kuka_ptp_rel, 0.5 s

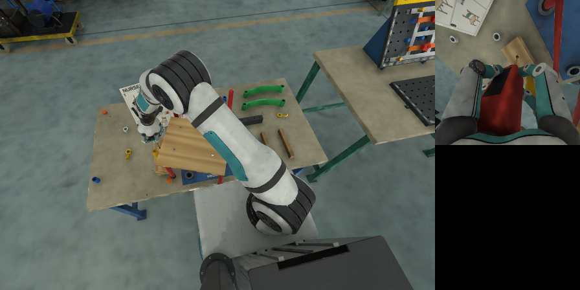R joints -37 53 90 9 26 -149, 557 401 214, 13 18 -98, -99 3 -12, 36, tips 0 -27 146, 32 1 146, 3 26 142, -9 24 143, -20 -9 144. Torso joints 806. Base. Head -12 62. Camera 6 176 1033, 46 -10 -88, -21 -98 0

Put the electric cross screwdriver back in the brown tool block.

PTP_REL {A1 0.01, A2 2.05, A3 -0.94, A4 0.33, A5 -0.95, A6 -0.38}
GRIP(21.8)
